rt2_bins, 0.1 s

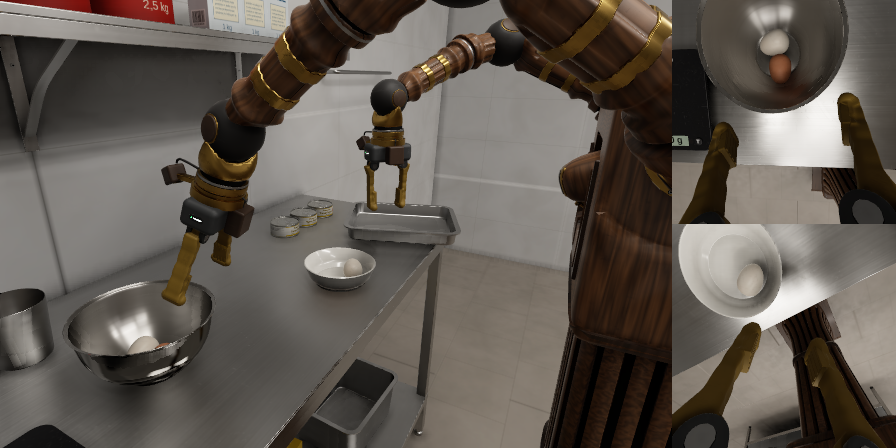R 496 -37 187, -3 0 -100, -69 -72 2, 47. L 595 390 178, 33 7 -94, 23 -97 1, 100. Camera 187 748 437, 45 -83 -34, -88 -48 1

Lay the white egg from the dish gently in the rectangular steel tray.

0 137 133 114 129 129 116 136 128 128 128 128 128 128 0
